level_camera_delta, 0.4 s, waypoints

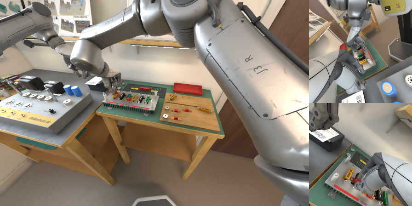R -215 314 466, 0 100 0, 23 0 97, 1, tips 16 37 134, 18 61 136, 7 47 72, -11 45 63. L -392 252 522, 0 100 0, -99 0 14, 20, tips 16 -33 134, 25 -68 135, 7 -68 136, -11 -43 71. Base. Head -5 41. Camera 421, 0 65 76, 100 0 0

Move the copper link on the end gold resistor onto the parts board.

R602481471500500500499t501511497i502490497m500500497r500501498 L501500500500500500501t500500500r500500499 B500500500
